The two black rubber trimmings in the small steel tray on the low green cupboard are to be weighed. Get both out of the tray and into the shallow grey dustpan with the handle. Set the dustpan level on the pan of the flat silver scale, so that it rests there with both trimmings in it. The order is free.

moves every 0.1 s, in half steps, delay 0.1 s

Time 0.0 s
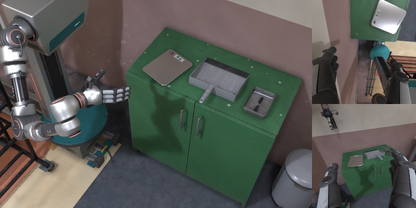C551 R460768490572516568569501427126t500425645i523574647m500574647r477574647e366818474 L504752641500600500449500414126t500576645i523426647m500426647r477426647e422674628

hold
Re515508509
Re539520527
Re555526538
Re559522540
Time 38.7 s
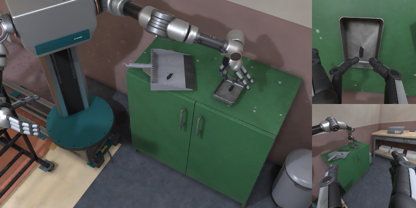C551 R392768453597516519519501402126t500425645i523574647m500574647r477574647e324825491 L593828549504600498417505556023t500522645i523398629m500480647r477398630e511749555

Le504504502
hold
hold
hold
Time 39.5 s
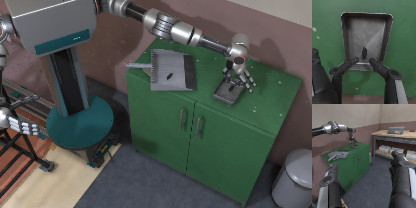C551 R391768453597516519519501402126t500425645i523574647m500574647r477574647e324825491 L594832549502600498417503556023t500522645i523398629m500480647r477398630e512753557

L500532500
L499522498
L499514498
hold
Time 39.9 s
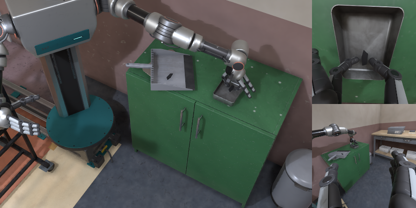C551 R391768453597516519519501402126t500425645i523574647m500574647r477574647e324825491 L594840549501600499418502557023t500522645i523398629m500480647r477398630e513759557

hold
hold
Lt500496500m500505500
L500502500
Lm500505500
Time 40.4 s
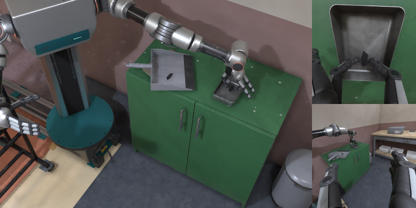C551 R391768453597516519519501402126t500425645i523574647m500574647r477574647e324825491 L594840549501600499418502557018t500520645i523398629m500483647r477398630e513759557

Lt500496500m500505500
L502500499t500496500m500505500
Lm500505500
Lt500501500m500501499
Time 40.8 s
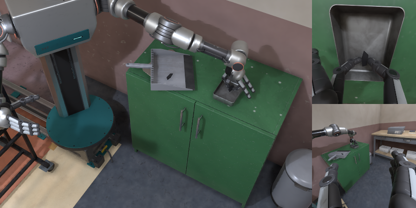C551 R391768453597516519519501402126t500425645i523574647m500574647r477574647e324825491 L594840549501600499418502557011t500517645i523398629m500488647r477398630e513759557

Lt500497499i500501501m500506497r500501500
Lt500495498i500506505m500508496r500504503
Lr500506505
Li500506505m500506498r500505504
L500502500i500506505m500505499r500503502
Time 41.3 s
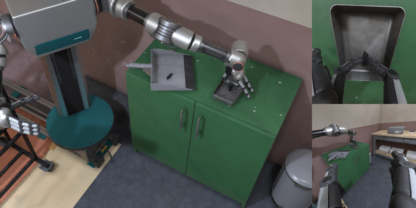C551 R391768453597516519519501402126t500425645i523574647m500574647r477574647e324825491 L594840549502600499418502557007t500516644i523402633m500491645r477406636e513759557

Li500507505m500505498
Li500507505
Lr500498499
L500500500i500505503m500504499
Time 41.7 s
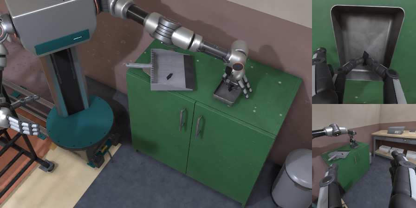C551 R391768453597516519519501402126t500425645i523574647m500574647r477574647e324825491 L594840549502600499418502557004t500514644i523409638m500493645r477411640e513759557

Li500503502
L501500502r500499499
L501498502i500502501
L500498500i500501500r500501500
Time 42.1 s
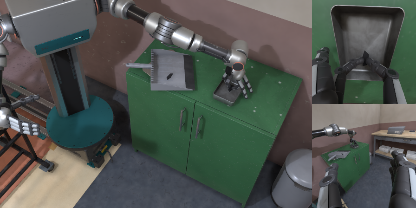C551 R391768453597516519519501402126t500425645i523574647m500574647r477574647e324825491 L594840549501600499418502557003t500514643i523413641m500493645r477409639e513759557

L500498500r500503502
L500498500i500502501r500504503
L500498500i500503502r500505503
L500496500r500501501
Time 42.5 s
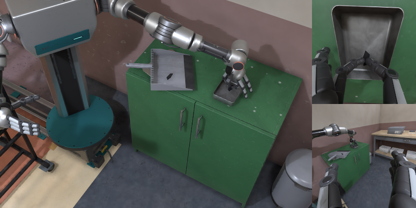C551 R391768453597516519519501402126t500425645i523574647m500574647r477574647e324825491 L594839549501600499418502557000t500513643i523415642m500495644r477411640e513759557

L500492500i500502501r500499499
L500478500i500500499r500499499
L500456500i500500499r500497498
L484442508498500497500
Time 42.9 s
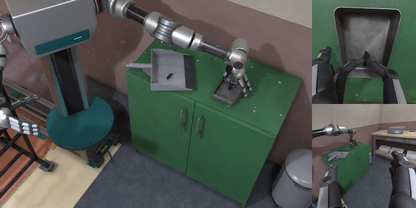C551 R391768453597516519519501402126t500425645i523574647m500574647r477574647e324825491 L594836549502600499418502557000t500513643i523418643m500495644r477415643e513755557

L457440525495500489500e443412460
L432450539492500481500i500500501
L414470548490500478500
L407486555492498477500
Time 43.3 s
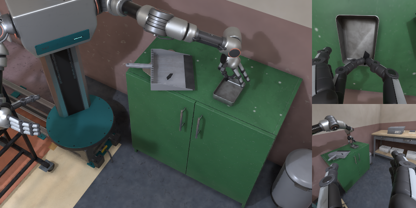C551 R391768453597516519519501402126t500425645i523574647m500574647r477574647e324825491 L583824555512599493419514556000t500513643i523417643m500495644r477409639e497735548

L407494558493498478500e429420489
L407496558496500483500e444422505
L407498558497500488500i500499499
L408502557498500494500t500498500m500503499
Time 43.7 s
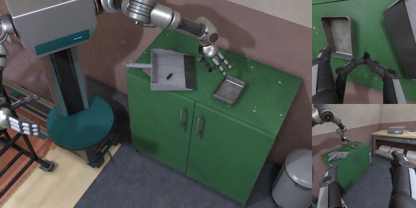C551 R391768453597516519519501402126t500425645i523574647m500574647r477574647e324825491 L563822568528595488422530555000t500512643i523417643m500496644r477409639e483717548

L409506554502500499500i500500499
L409508554t500502502i500480486m500497503r500489491
L427508542503500505500t500499502m500499503e488472515
L466504522t500498501m500500502e498488508
